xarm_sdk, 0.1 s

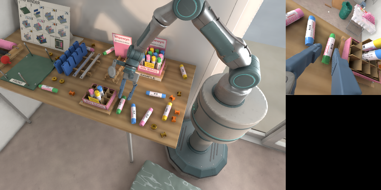R 582 185 48, 7 72 -69, 97 10 20, 34. Base. Camera 293 681 827, 18 -56 -80, -94 -34 2
arm.set_servo_cartesian([581.6, 184.5, 47.8, 163.9, -44.0, 107.2])
arm.set_gripper_position(324)
base.move(0.0, 0.0, 0.0)

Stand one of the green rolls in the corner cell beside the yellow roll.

arm.set_servo_cartesian([582.7, 183.6, 42.4, 163.9, -44.0, 107.1])
